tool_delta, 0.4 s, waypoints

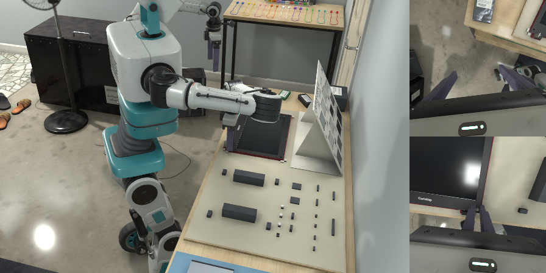R 116 968 1304, 0 100 0, -26 0 -97, 14. L 52 854 1827, 0 100 0, 17 0 -98, 128. Base. Camera 1003, 1 58 82, 100 -1 0

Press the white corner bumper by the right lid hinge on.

R500500495499500500500 L500500500500500500500 B500500500
